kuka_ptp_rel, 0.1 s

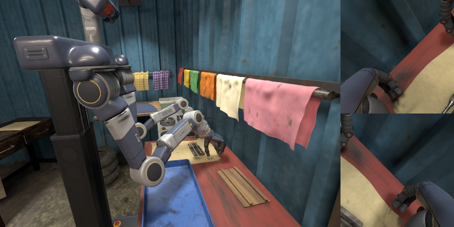R joints 9 27 -49 88 1 -72 31, 522 -10 853, 3 0 -100, 98 20 3, 46, tips 15 17 125, 24 77 125, 6 78 125, -10 40 66, -22 39 59. L joints -38 19 50 97 3 -74 -28, 522 187 852, 3 -1 -100, -98 21 -4, 45, tips 15 -17 125, 23 -77 126, 7 -77 126, -10 -40 66, -21 -39 60. Torso joints 611. Base. Camera 244 -713 1290, 9 95 -29, 99 -11 -5

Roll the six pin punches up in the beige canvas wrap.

R: PTP_REL {A1 0.14, A2 -0.42, A3 -0.09, A4 0.22, A5 -0.27, A6 0.10, A7 -0.02}
R: GRIP(51.9)
L: PTP_REL {A1 -0.30, A2 -0.70, A3 0.08, A4 0.38, A5 0.38, A6 0.15, A7 0.27}
L: GRIP(52.0)
